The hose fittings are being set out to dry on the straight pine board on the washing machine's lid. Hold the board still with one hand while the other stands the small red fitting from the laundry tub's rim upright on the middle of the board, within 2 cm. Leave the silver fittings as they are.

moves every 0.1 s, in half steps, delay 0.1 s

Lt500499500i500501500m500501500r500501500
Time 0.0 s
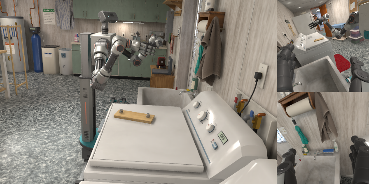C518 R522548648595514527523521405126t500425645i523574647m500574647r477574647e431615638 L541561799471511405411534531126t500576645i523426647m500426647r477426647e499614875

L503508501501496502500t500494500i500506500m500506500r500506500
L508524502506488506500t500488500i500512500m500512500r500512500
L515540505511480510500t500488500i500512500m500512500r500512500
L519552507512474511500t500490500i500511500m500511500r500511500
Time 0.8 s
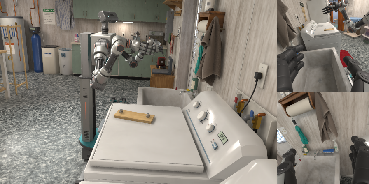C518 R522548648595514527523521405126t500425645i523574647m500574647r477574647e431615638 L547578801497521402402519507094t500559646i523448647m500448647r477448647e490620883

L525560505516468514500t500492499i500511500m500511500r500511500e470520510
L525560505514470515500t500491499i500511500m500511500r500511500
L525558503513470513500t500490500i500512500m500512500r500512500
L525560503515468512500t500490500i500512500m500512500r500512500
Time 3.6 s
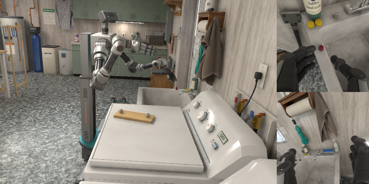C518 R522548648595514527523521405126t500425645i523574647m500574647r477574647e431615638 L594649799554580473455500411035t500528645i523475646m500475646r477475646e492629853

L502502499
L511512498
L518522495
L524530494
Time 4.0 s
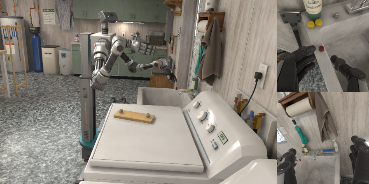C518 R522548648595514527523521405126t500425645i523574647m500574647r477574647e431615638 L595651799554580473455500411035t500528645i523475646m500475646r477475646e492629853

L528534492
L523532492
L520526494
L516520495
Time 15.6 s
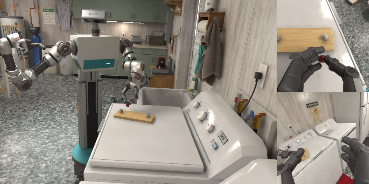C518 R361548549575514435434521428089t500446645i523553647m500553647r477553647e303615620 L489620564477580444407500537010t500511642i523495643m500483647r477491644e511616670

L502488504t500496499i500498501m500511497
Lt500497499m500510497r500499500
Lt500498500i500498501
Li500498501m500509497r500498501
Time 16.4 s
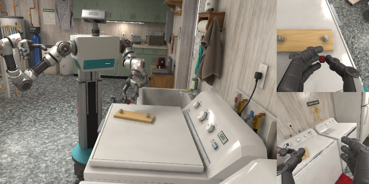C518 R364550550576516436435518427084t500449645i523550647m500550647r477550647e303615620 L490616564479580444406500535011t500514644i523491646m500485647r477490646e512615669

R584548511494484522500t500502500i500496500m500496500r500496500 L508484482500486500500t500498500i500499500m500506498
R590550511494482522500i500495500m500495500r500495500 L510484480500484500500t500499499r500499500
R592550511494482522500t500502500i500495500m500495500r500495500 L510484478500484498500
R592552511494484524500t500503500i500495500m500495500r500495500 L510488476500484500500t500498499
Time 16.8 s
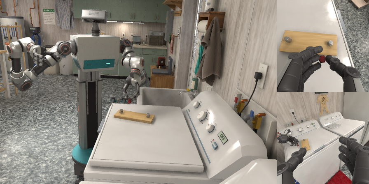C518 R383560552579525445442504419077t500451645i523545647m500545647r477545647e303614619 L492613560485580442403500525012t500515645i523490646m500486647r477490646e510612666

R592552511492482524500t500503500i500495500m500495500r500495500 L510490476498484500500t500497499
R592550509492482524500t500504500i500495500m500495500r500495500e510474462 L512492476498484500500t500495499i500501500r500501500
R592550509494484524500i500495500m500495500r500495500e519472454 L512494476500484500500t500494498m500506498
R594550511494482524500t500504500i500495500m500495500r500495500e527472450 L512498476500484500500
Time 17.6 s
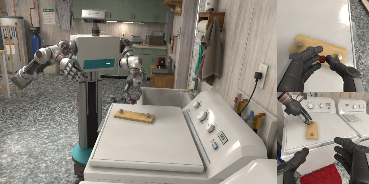C518 R424584557578549461468477408059t500458645i523534647m500534647r477534647e313605601 L497611550499580440400500502011t500515645i523491646m500486647r477490646e505605659

R594550507494484524500t500505500i500495500m500495500r500495500e588510457 L506504482498488500500t500498499m500505498
R594552507494482524500t500505500i500495500m500495500r500495500 L506506482500490500500
R594552509492482522500t500505500i500494500m500494500r500494500 L506506484500490500500
R592550507492484522500t500505500i500494500m500494500r500494500 L506504484t500496499
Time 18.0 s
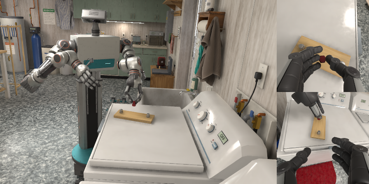C518 R445596559573561468485468406049t500463645i523529647m500529647r477529647e332607591 L499612545504580440400500493012t500515645i523490646m500486647r477489646e502603657

R590550507494484524500t500505500i500494500m500494500r500494500 L504504486t500495499m500506498r500501500
R584546505494486522500t500506500i500494500m500494500r500494500 L504504488i500501500
R574542503494488518500t500506500i500494500m500494500r500494500e578504491 L504504490
R564538503496492510500t500506500i500494500m500494500r500494500 L502504494t500496499
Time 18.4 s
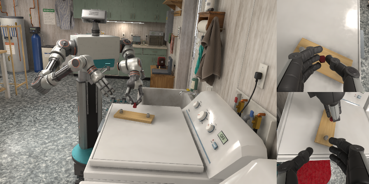C518 R464607560565571472502462407037t500468645i523522647m500522647r477522647e352607586 L500613542505580440400500491011t500515645i523490646m500486647r477490646e501601655

R556534503t500506500i500494500m500494500r500494500 L500502496500498500500t500497499i500499500m500505498r500499500
R546528503t500506500i500494500m500494500r500494500 L500500498t500498499
R540524502t500506500i500494500m500494500r500494500 Lt500499499m500504499
R532520500t500506500i500494500m500494500r500494500 Lr500499500
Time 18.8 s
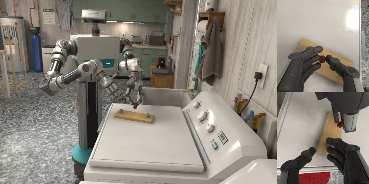C518 R475614561563573473505461408023t500474645i523515647m500515647r477515647e364609586 L500613542506580440400500490012t500515645i523490646m500485647r477489646e501600655

R524516498t500506500i500495500m500495500r500495500
R516510500t500506500 Lt500496499m500505499
R510506500t500506500 Lt500495498i500501500m500505498r500501500
Rt500506500 Lt500494498
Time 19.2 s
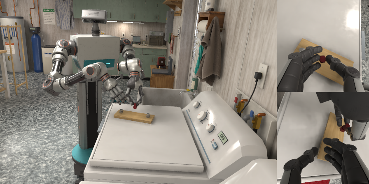C518 R481617561564572473505461408012t500481645i523510647m500510647r477510647e368610587 L500613542506580440400500490012t500515645i523490646m500486647r477489646e501600655

R502500500t500506500 Lm500506498
Rt500502499 Lt500496499
Rt500505498i500498499m500498499r500498499 Lm500506498
R500502500t500503500i500500499m500500499r500500499 Lt500498499i500499500
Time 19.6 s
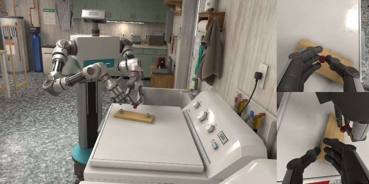C518 R481617560564572473505461408006t500486645i523509647m500509647r477509647e369610587 L500613542506580440400500490012t500515645i523491646m500485647r477490646e501600655

R498512500 L500502500m500505498r500499500
R498522502i500501500m500501500r500501500 L500506500
R498526502 L500510500
R500528502 L498514502t500496499m500506498
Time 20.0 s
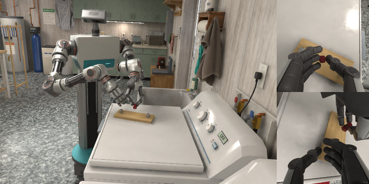C518 R481620561564572473505461408003t500488645i523509646m500509646r477509646e368611588 L500614542506580440400500490012t500515645i523490646m500486647r477489646e501600655

R500526500e498516512 L498514502t500495499i500501500r500501500e506506506
R500522500 L500514502
R500516500 L500510502
R500510500 L498508500t500496499
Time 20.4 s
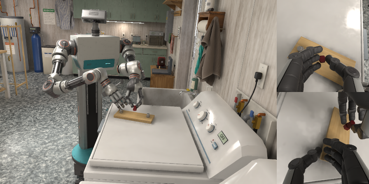C518 R481626561564572473505461408003t500489645i523509646m500509646r477509646e367614590 L500617542506580440400500490011t500515645i523490646m500485647r477490646e501602656

R500508500 Lt500498499m500505498
Li500499500r500499500
Lt500499499
Rr500499501 Li500498501m500504499
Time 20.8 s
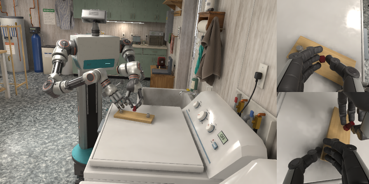C518 R481626561564572473505461408003t500489645i523509646m500509646r477510646e367614590 L499618542506580440400500490012t500515645i523490646m500485647r477490646e501602656

hold
Lt500496499i500501500m500505499
L502508498t500495498r500501499
R500508498 L502518498r500501500
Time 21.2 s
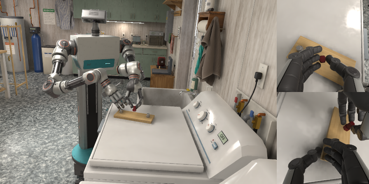C518 R481626561564572473505461408003t500489645i523509646m500509646r477510647e367614590 L499618542506580440400500490012t500515645i523489646m500486647r477489646e501602656

L502524500t500496499
L500526500t500497499m500506498
L500524498
L500518498t500498499i500499500r500499500
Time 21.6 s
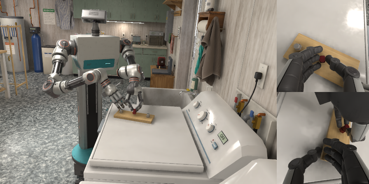C518 R481626561564572473505461408003t500489645i523509646m500509646r477510647e367614590 L499623542506580440400500490012t500515645i523490646m500485647r477490646e501604657

L500510498m500505498
L502506498t500498500
hold
Lt500496499i500501500m500505498r500501500
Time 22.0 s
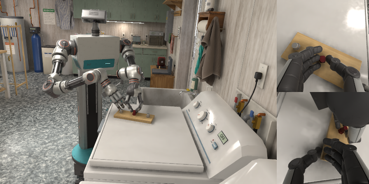C518 R481626561564572473505461408003t500489645i523509646m500509646r477510647e367614590 L499624542506580440400500490012t500516645i523490646m500486647r477489646e500605657

Rr500499500
Lt500498499m500502499
Lt500501500i500499500m500500501r500499500
Li500498500m500499500r500498500
Lt500502500i500497500m500498500r500497500
Lt500503500i500497500m500498499r500497500
Lt500503500i500496500m500497500r500496500
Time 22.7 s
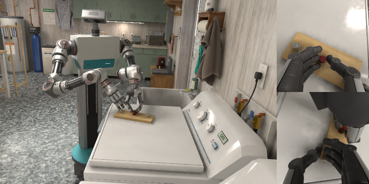C518 R481626561564572473505461408003t500489645i523509646m500509646r477510647e367614590 L500624542506580440400500490014t500517645i523489646m500485647r477488646e500605657

Rr500498500 Lt500505500i500492500m500495500r500493500
hold
Li500494501r500495501
hold
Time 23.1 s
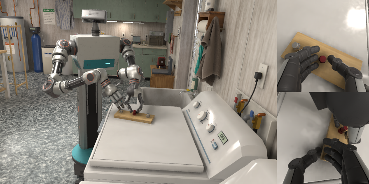C518 R481626561564572473505461408003t500489645i523509646m500509646r477510647e367614590 L500624542506580440400500490021t500520645i523484646m500481647r477483646e500605657

L500492502t500504500i500495501m500496500r500494501
L500480506t500510500i500490500m500490500r500490500
R496500500 L498462514t500515500i500485500m500485500r500485500
R492486502 L498444522
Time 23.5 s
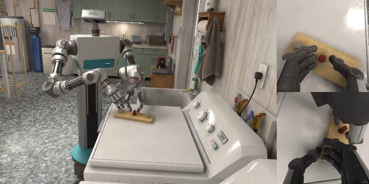C518 R481626561564572473505461408003t500489645i523509646m500509646r477509647e367614590 L500622543506580440400500490031t500525645i523477647m500476647r477476647e501605657

R484466508 L496432530r500492500e520490502
R476444514r500501500 L496424538
R470430518t500495500i500505501m500505501r500507500 L496424542
R466422520t500489500i500511501m500511501r500512500 L496434540i500499500
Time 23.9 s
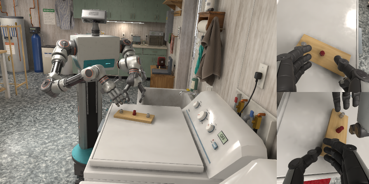C518 R477619562564572473505461408003t500489645i523509646m500509646r477508647e365612588 L499608549506580440400500490054t500537645i523465647m500464647r477465647e504604658

R466426520t500488500i500512500m500512500r500513500e492474484 L496448534
R470434520r500509500e496480488 L496462524
R474446516 L498478514
R480460512 L500492506
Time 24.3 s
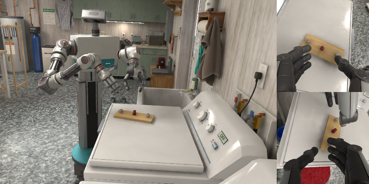C518 R470603567564572473505461408024t500479645i523520647m500520647r477520647e363606584 L498596557506580440400500490055t500537645i523464647m500464647r477464647e506602658

R490476508
hold
R500500500
hold
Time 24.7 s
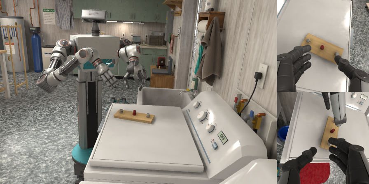C518 R467597569564572473505461408028t500476645i523522646m500522646r477522647e362603583 L498595558506580440400500490055t500537645i523464647m500464647r477464647e506602658

hold
hold
hold
hold
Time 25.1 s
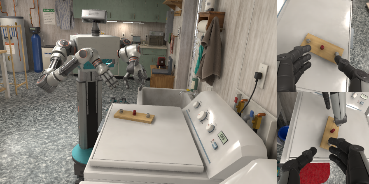C518 R467597569564572473505461408028t500476645i523522646m500522646r477522647e362603583 L498595558506580440400500490055t500537645i523464647m500464647r477464647e506602658

hold
hold
hold
hold
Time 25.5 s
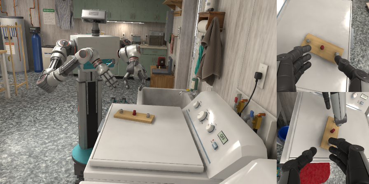C518 R467597569564572473505461408028t500476645i523522646m500522646r477522647e362603583 L498595558506580440400500490055t500537645i523464647m500464647r477464647e506602658

done
